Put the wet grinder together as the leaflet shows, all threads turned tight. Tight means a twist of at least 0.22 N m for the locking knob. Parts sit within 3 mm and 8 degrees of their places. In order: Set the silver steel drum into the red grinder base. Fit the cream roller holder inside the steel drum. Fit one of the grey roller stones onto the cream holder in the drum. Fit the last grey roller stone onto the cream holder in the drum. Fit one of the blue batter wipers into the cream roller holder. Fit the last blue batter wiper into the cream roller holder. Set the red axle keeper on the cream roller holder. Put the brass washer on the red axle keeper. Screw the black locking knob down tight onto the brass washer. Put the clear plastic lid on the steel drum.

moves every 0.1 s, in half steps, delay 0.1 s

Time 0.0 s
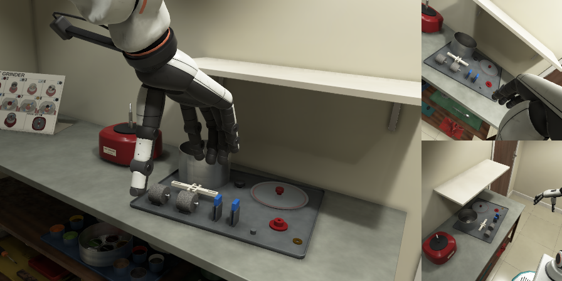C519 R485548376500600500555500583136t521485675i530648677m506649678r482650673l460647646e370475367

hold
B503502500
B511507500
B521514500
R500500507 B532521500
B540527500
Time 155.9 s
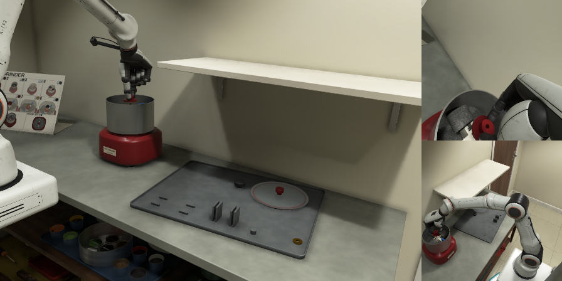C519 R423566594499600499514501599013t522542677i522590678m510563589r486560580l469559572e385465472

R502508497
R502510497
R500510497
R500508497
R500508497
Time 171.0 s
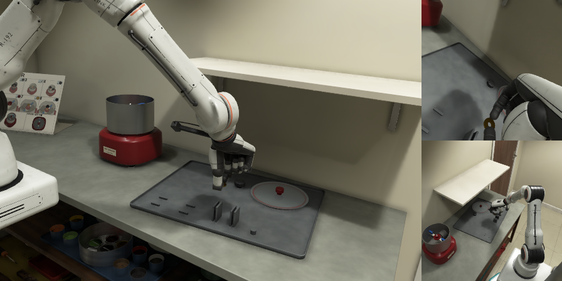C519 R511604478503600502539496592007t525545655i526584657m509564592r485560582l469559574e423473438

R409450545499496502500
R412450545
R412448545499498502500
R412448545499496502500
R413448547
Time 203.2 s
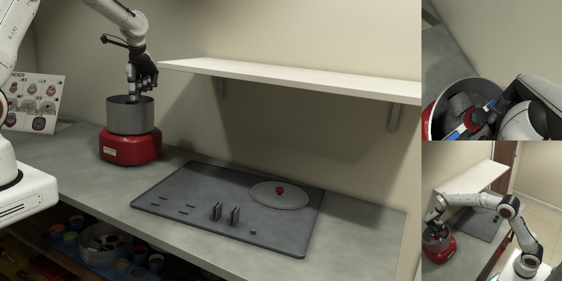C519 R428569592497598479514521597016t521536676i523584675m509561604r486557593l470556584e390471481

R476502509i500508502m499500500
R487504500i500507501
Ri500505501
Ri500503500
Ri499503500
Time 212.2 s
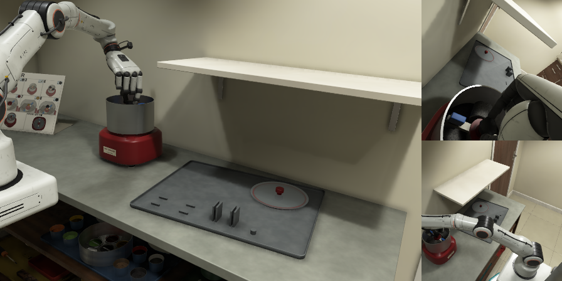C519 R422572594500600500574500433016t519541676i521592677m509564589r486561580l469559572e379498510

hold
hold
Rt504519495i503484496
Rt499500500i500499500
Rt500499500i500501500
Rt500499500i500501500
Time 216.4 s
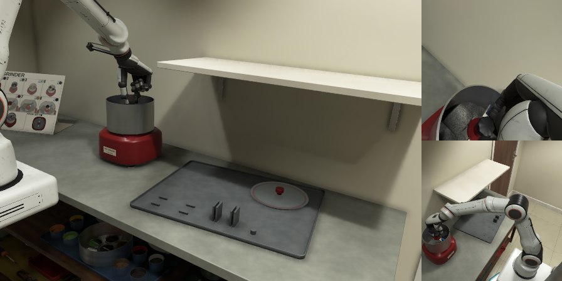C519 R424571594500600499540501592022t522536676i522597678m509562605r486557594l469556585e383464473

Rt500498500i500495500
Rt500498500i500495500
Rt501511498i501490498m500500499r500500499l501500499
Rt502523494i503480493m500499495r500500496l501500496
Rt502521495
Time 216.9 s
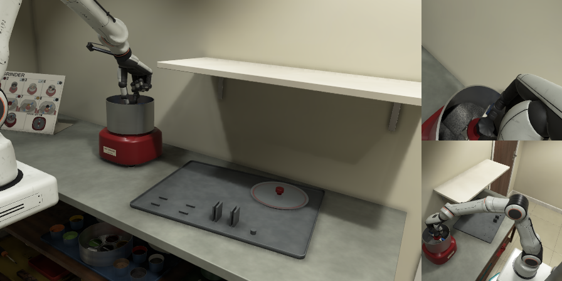C519 R424571594500600499540501592018t522538676i522591678m509562605r486557593l470556584e383464473

Rt501521495i503479494m500500495r500500496l501501496
Rt501521495i503479494m500500495r500500496l501501496
Rt501522494i503478493r500500496
R500498497500512500500t502523494m500500496r500501496l500501497
R500498497500524500500i503477493m500500496r500501496l500501497
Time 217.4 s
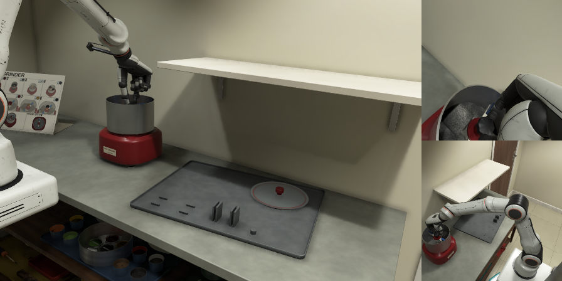C519 R424571594500600499541501591016t521539676i522591678m509562597r486557586l470557578e383464473

R500498497500534500500t503526493i504475492m500500496r500501496l500501497
R500498497501542498500t504529491i505472490m500500496r499501496l500501497
R500498497501546498500t505533489i506469488m500501496l500501497
R500498500498550499500t506536488i506466487r499502498
R500498500498554499500m500502498r500502498
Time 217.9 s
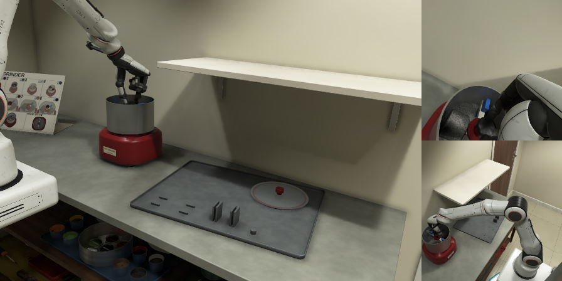C519 R424571593499600500571501571016t519539676i524590678m509562590r486559581l469559573e380465474

R500496500500556497500t509536488
R500496500500556497500r500502499
R499498502500556497500
R500498503498556499500t512537488i501468487
R500496503498554499500t514537487
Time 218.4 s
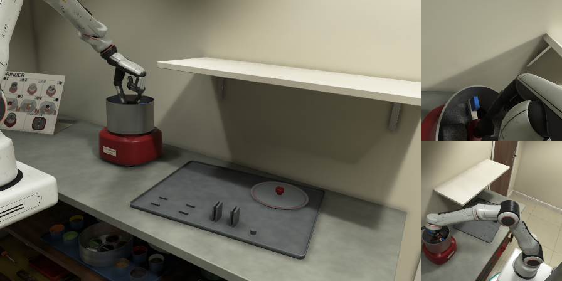C519 R424571593500600500595500531016t516539676i526589678m509564589r486561580l469559572e377469483

R502496501498556499500
R503496502498556499500i505470488
R504496505498554499500
R505496504498554499500
R506496505501556498500t507537488i506468487
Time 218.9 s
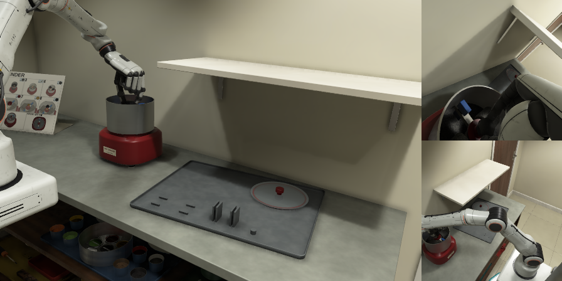C519 R423572593500600500597500475017t517538676i522589678m509564589r486561580l469559572e376480496

R506496505501556498500
R508496503498556499500
R508496503498556499500
R506496502500546500500t515536489
R504496501502524501500t514535489
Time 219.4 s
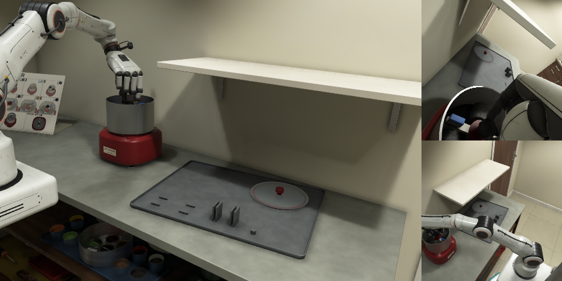C519 R423572593501600499571499430015t509540675i523589678m509564589r486561580l469559572e379498510

hold
hold
R500498497500500500500
hold
hold
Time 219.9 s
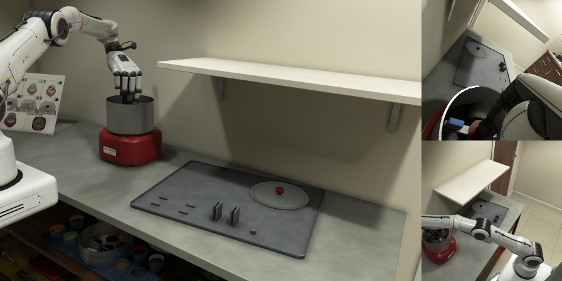C519 R423572593501600500566499425015t510541675i523589678m509564589r486561580l469559572e380503512

hold
R500498497500500500500
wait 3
R500498497500500500500
hold
hold
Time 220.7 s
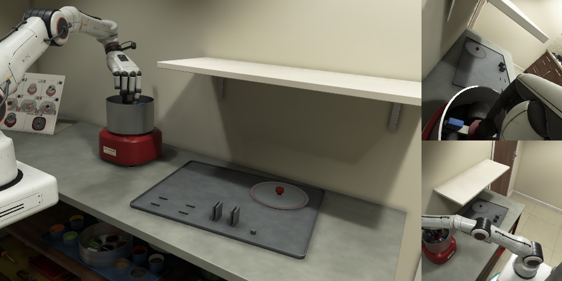C519 R423572593502600500566499425015t510540675i524589678m509564589r486561580l469559572e380503512

hold
Rt512531491i504470489l499500500
Rt505514497i501486496
Rt500499500i499500500r501500500
Ri499501500
Rt500498500i500501500r500499500l501500500
Rt501498500i500501500r499500500
Rt501497500i500503500
Rt506492501i499510500m500498507r499500504l500500504
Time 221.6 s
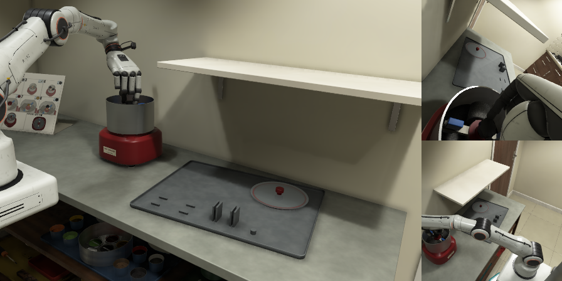C519 R423572593502600500566499425019t509538675i523592678m509564589r486561580l468559572e380503512

R501498496t508493501i498510499m500499508r500498505l501497507
Rt508496501i498507500m500500508r500497510l502496506
Rt506499501i499502500m499500509r500499506l501498506
Rr500501505l500501504
Rm500499505r500500503l500501504
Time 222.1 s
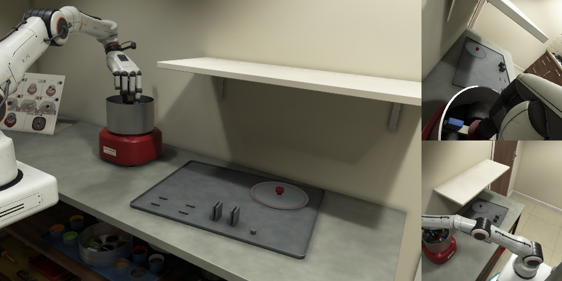C519 R423572593502600500566499425031t519530677i521603678m509563599r486558589l469555580e380503512

R503498500500488503500m500500503
R506496502500474503500r500499502
R507494500499458502500r500499502l501499501
R504494498500444500500
R500494497503434500500
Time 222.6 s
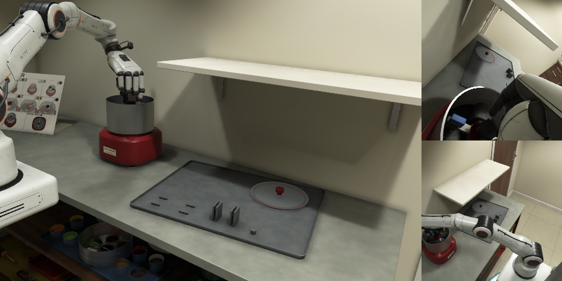C519 R424572594500600499579499438031t521530677i522603678m509562605r486558592l469556584e379496509

R498494496503432500500
R500496497502432501500
R501496498502432501500
R502496497503434500500
R501496496503434500500
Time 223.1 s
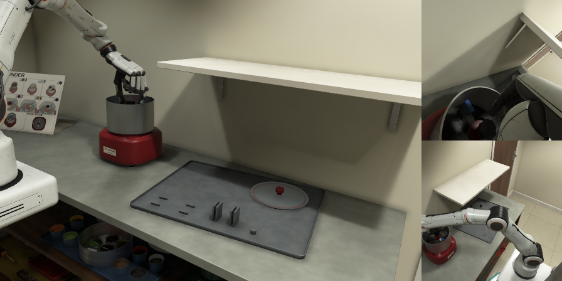C519 R424572594500600498600500496031t521530677i522603678m509562605r486558593l470555584e376477493

R501496496503432500500
R501494496503432502500
R501496496503432502500
R502496497503432502500
R501496498502438501500
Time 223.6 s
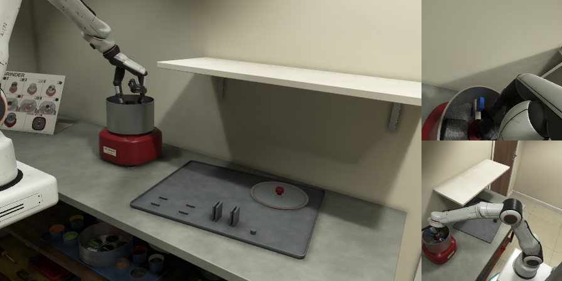C519 R424572594500600498583501556031t521530677i522603678m509562605r486558593l470555584e378467478

R502494497503450500500
R501496496504456501500
R502496497503462502500
R504496498502468501500
R504496498502480501500
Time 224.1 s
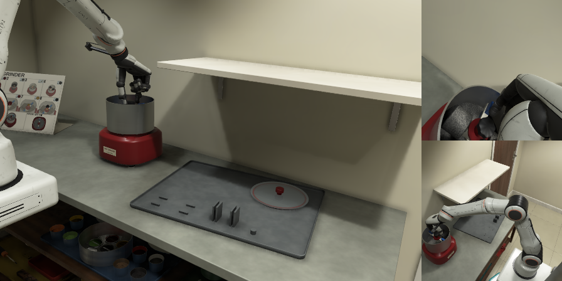C519 R423571594500600499548501588031t521530677i522603678m509562605r486558593l470555584e382465473

hold
R500496497502498501500
hold
hold
Rt501504500i500498500
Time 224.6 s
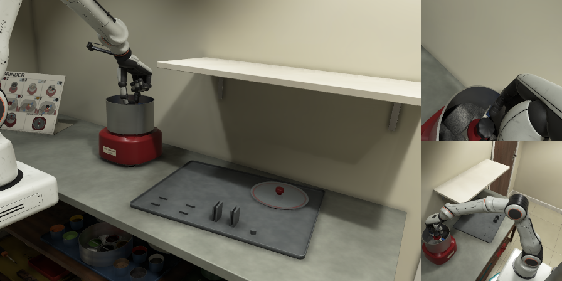C519 R424571594500600500539500592031t521530677i522603678m509562605r486558593l470555584e383464473

Rt501507500i500494500
hold
Rt500506500i499494500
Rt500500499i500494500
Ri500494499
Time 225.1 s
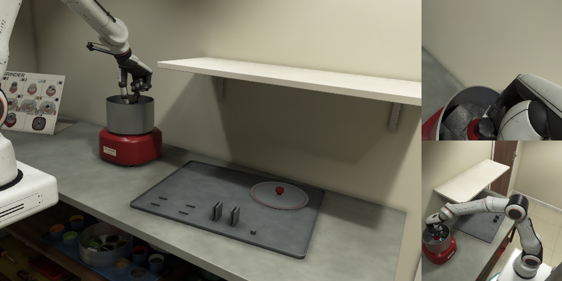C519 R424571594500600500539501592022t521536677i521597678m509562605r486558593l470555584e383464473

Ri500493499
Ri500495500
hold
Rt501511498i501492497m500500499r500500499l500500499
Rt502524494i503479492m500500496r500500496l501501497
Rt503536489i505468487m500500495l501501496
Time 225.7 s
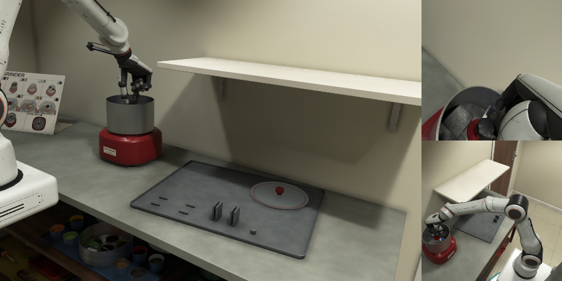C519 R424571594500600500539500592020t521535676i522590678m509562605r486558593l470555584e383464473

Rm500500495r500500496l501501496
Ri506468488m500500496r500500496l501501496
R500498497500502500500m500500496r500500496
R500498497500512500500t504534489m500500496r500501496l500501497
R500498497500524500500m500500496r500501496l500501497
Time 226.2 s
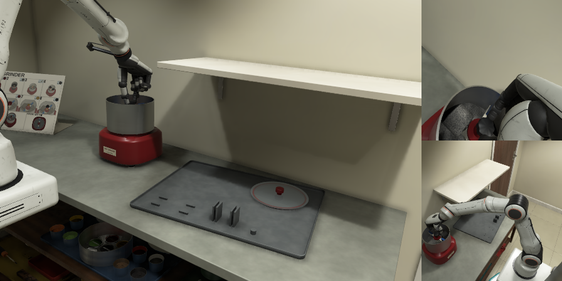C519 R424571594500600500540501592017t521538676i523590678m509562598r486558586l470557578e383464473

R500498497500534500500i503467487m500500496r499501496l500501497
R500498497500540500500m500500496r499501496l500501497
R500498497498546499500t506534489m500500496l500501497
R501498498498552499500
R501498498500556497500t507534489i506468488m500501497r500502499
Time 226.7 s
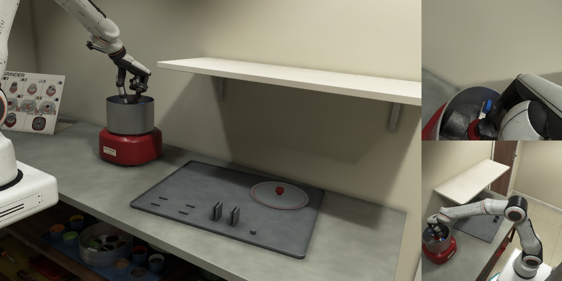C519 R424571594499600500567501574017t519538676i522589677m509563591r486559581l469559573e380465474

R500496500500556497500
R500496500500556497500
R499498502498556499500t512535489m500501500
R499496502498556499500
R499496502498556499500
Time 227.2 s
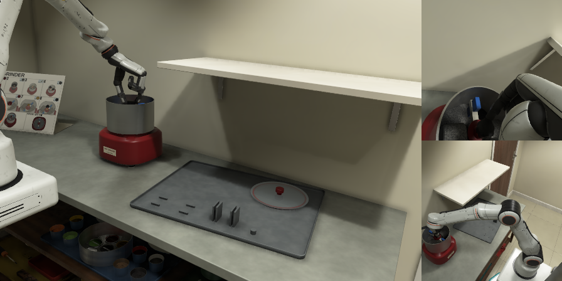C519 R424571593499600500595501531017t514538676i525588677m509564589r486560580l469559572e377469483

R500496503498556499500t516535489
R500496503498556499500
R500496503498556499500
R502496504500558500500t519536489
R504496505500552500500
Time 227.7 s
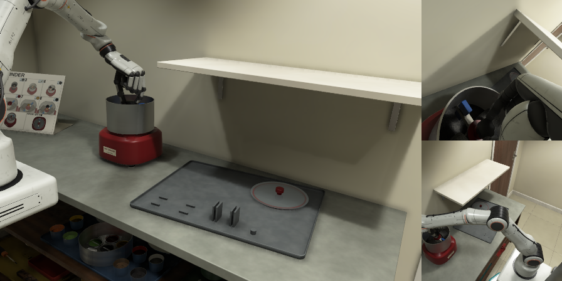C519 R424571593500600500598500480017t513538676i525588677m509564589r486560580l469559572e376480495

R504496505499536502500t522535489i502470488
R504496505499526502500t513534489
R500498497500494500500
R501498496501484498500
hold
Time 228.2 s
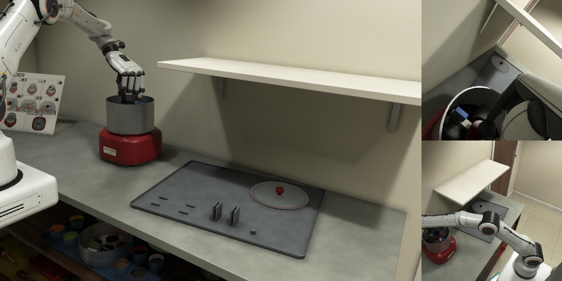C519 R423571593500600500590500457016t510539675i522588677m509564589r486560580l469559572e377487502

R501498498
hold
R501498498500506500500t512534489i506469487
R501498498500518500500
R501498498502528501500
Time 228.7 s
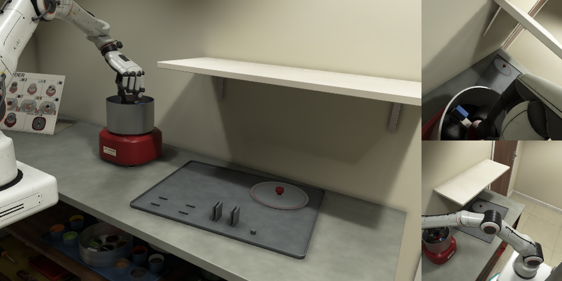C519 R423571593500600500590500457016t511539675i523588677m509564589r486560580l469559572e377486501

R501498498502530501500
R501498498499530502500
R501498498499530502500
R501498498500530500500
R501496498500530500500t519532491
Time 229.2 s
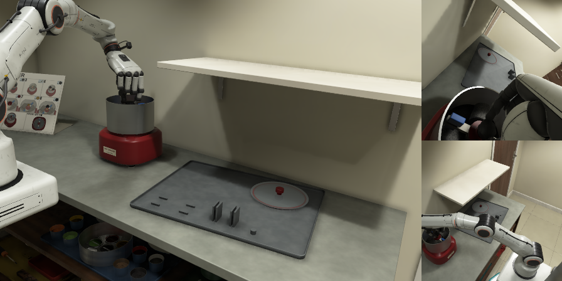C519 R424572593500600500576500435014t505540674i526587677m509564589r486560580l469559572e379495508

R500496497500524503500
R500496497500514503500t523531491i501471488
R500498497500496500500
Rt525532491
hold
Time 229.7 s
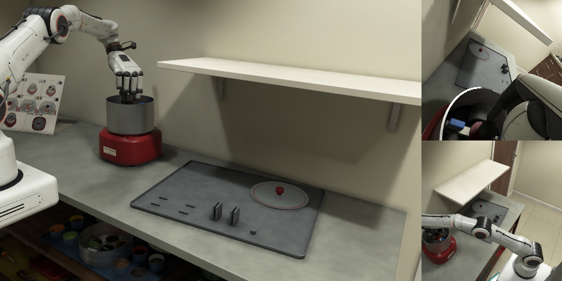C519 R424572593501600500570499429014t503540674i522586676m509564589r486560580l469559572e380501511

R500498497
hold
R500498497500500500500
Rt525533491i505472489
hold
hold
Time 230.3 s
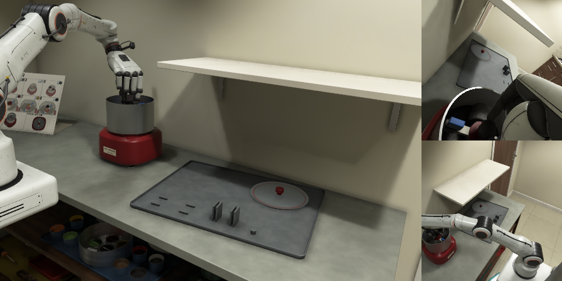C519 R424572593501600500571499430015t505540674i523587677m509564589r486560580l469559572e380500511

Rt517524495i502479493
Rt505507499i500494498
Rt500499500i499500500
Rt500499500i500501500
Rt501498500i500502500
Rt502498500i500502500
Rt506494501i500507500m500500503r500499502l500499502
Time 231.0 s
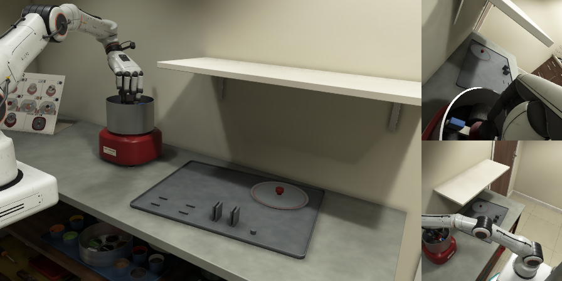C519 R424572593501600500571499429018t503537674i522589677m509564589r486560580l469559572e380500511

Rt512494502i499510500m500498507l500498505
Rt513496502i499508501m500497511r500498509l500498504
Rt510500502m500498511r500498506l501498507
R501492496t506501501m499500508r500499504l501500505
R501470496500502500500t504501500m500500503r500500503l501500504
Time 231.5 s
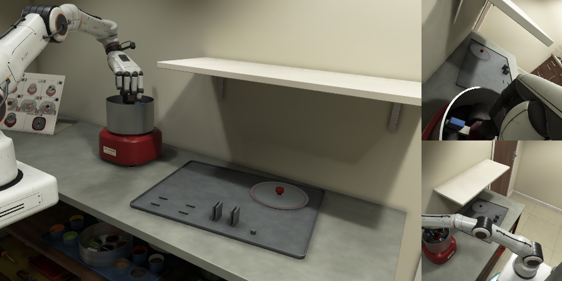C519 R424572593501600500570499429028t517531676i521600678m509561600r486558587l469557578e380500511

R500450493m500501503r500500503l501500502
R500444473502494501500l500500502
R501448451503488500500r500500503l500500502
R500460436504486498500r500500503l500499502
R501486431503484500500
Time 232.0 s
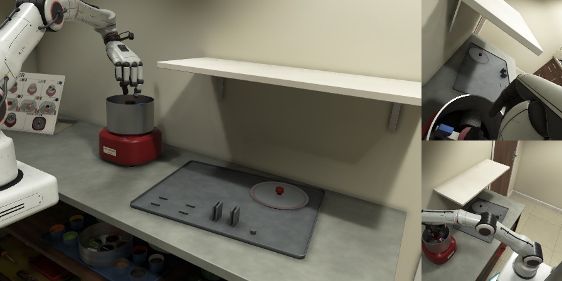C519 R424561588501600501573500432028t521532676i522600678m509562605r486558591l469557583e379490504

R500504430503484500500r500499502l501499501
R503508422503482500500
R504506411503480500500
R507508403504480501500
R515510396504478501500
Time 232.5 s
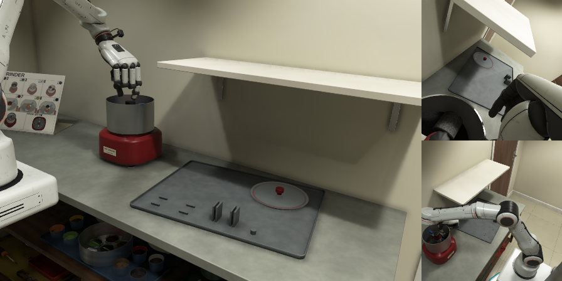C519 R424561569501600505584502445028t521532676i522600678m509562605r486557594l470555585e376468481

R523512392503478500500
R533512392503480500500
R540514395503482502500
R549514400502482501500
R553514405502484501500
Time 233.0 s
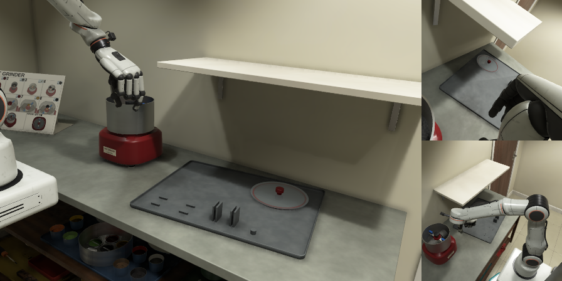C519 R431564542498599511593506463028t521532676i522600678m509562605r486557594l470555585e373456451

R559514410502486501500
R566516414502486501500
R572520419502486501500
R579522424502486501500
R584524433503488500500
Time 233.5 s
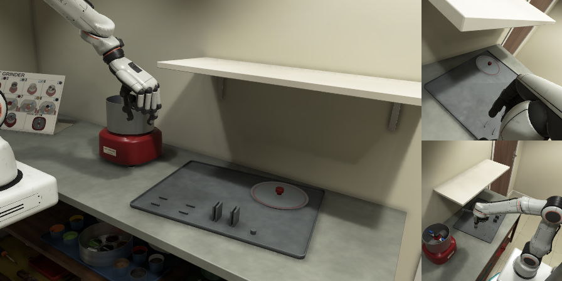C519 R448569518493599513597510479028t521532676i522600678m509562605r486557594l470555585e369454435

R588526441503488500500
R592528449501488498500
R596528454501488498500
R599530461502488497500
R602532466504488498500
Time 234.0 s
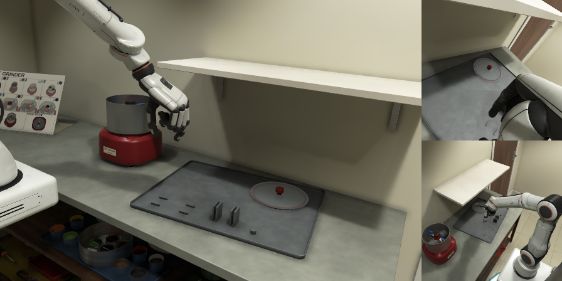C519 R471577503489598515599512492028t521532676i522600678m509562605r486557594l470555585e375455439

R602534473504488498500
R604536480504488495500
R603538489505488494500
R603538499505488494500
R602540506504486495500
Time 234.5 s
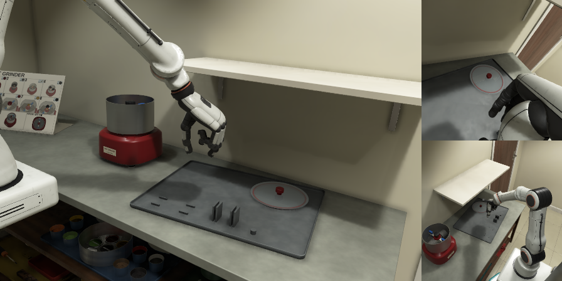C519 R498586497488598518599512505028t521532676i522600678m509562605r486557594l470555585e396460446

R599542514505486494500
R599544521505488494500
R598546525506488492500
R596546529508486493500
R595544530508486493500
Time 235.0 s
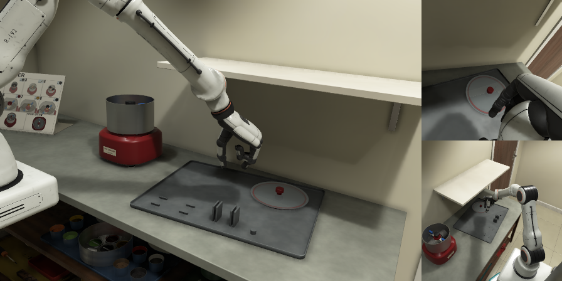C519 R525598500488597519598508518028t521532676i522600678m509562605r486557594l470555585e421473451

R595542530508486493500
R593542532508486493500
R593542532508488493500
R586540529506490492500
R567532524506490492500
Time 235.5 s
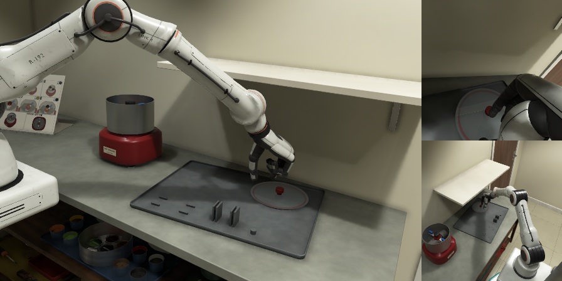C519 R551610507488597522595504531028t521532676i522600678m509562605r486557594l470555585e441496454

R545520521
R520508513505498496500
R504502508
hold
hold
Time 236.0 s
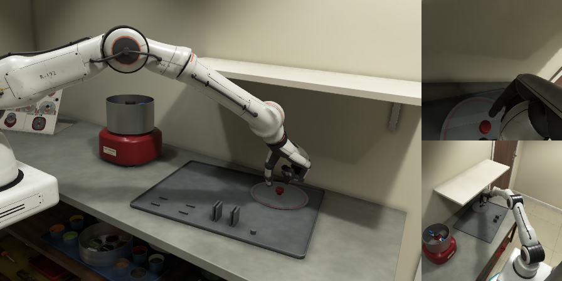C519 R562615511490596524593501536028t521532676i522600678m509562605r486557594l470555585e448510455

hold
hold
R496498502
R495498504
hold
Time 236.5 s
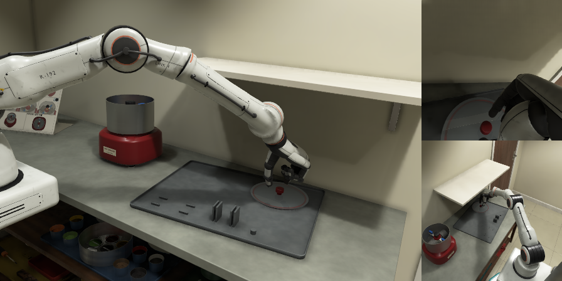C519 R562615511490596525593500536028t521532676i522600678m509562605r486557594l470555585e448510455

R496496502
hold
hold
R507512500498498499500
R517526500t501503500i500495499m500500499r500500499l500500499
R513534500500498500500t501501501i500499500m500500501r499500500l500501500
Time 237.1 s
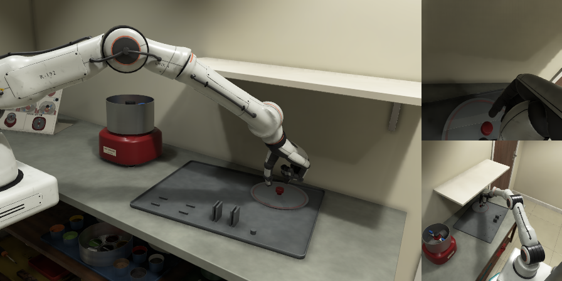C519 R562616512491597524593500536028t521532676i522600678m509562605r486557594l470555585e449511455

R503530500t500503500i500496499m499500500r500500499
R497516500t500499500i500502500m499500501r500501500l500500501
R497504500
Rt500499500
hold
